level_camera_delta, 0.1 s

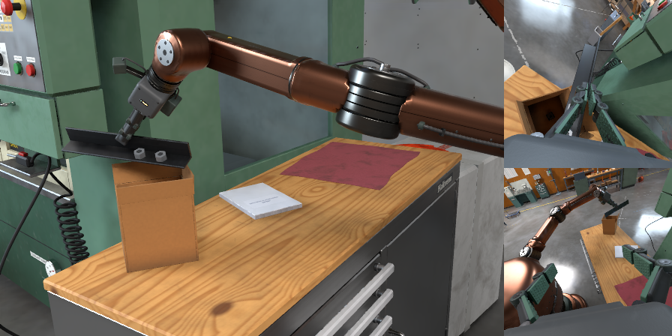R 465 45 1442, -63 47 -63, -72 -3 70, 138. L -278 278 1142, -55 68 48, 34 -35 87, 4. Camera 539, -1 30 95, 100 4 0

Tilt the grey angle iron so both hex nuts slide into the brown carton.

R501500500500500500500 L499496493513500496496
